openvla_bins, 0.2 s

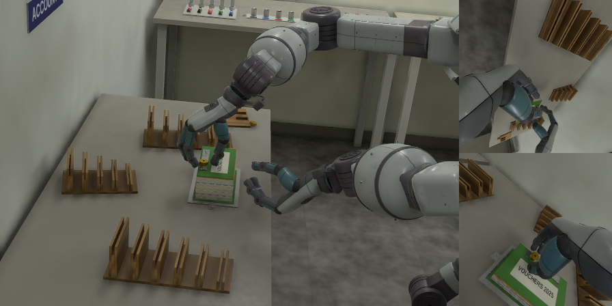R -67 16 1877, -7 90 43, -99 0 -16, 32, tips 22 30 153, 33 81 153, 9 84 154. L 61 54 1686, -75 -43 49, 27 -89 -37, 22, tips 21 -37 153, 30 -80 155, 6 -79 155. Base. Camera 907, 8 -90 -42

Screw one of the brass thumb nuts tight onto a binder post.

128 127 128 129 107 119 67 128 132 128 128 126 129 128 128 128 128 128 128 128 128 128 48 128 128 128 128 128 128 128 128 128 128 128 128
